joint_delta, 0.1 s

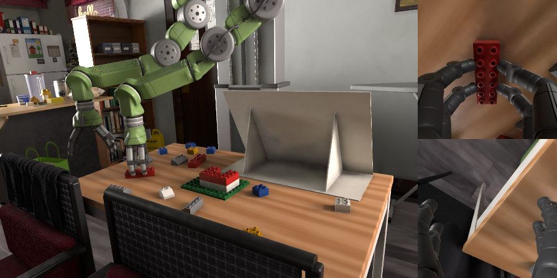R joints 34 -27 57 53 149 100 -12, 361 -388 70, 0 0 -100, -60 80 0, 126, tips 18 -74 147, 18 74 147, -18 74 147, -18 -74 147. L joints -57 11 29 32 25 -86 124, 327 -180 23, 0 0 -100, -74 -67 0, 25, tips 18 19 146, 18 -22 146, -18 -21 146, -18 20 146. Torso joints 825. Base. Camera 923 578 358, -77 -59 -25, -60 80 -6

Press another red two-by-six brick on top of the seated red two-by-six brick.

R490496500504500500504500t500499500i500500500m500500499r500500500 L501488514507505488504485t500468482i500545473m500545472r500457473 B500500500
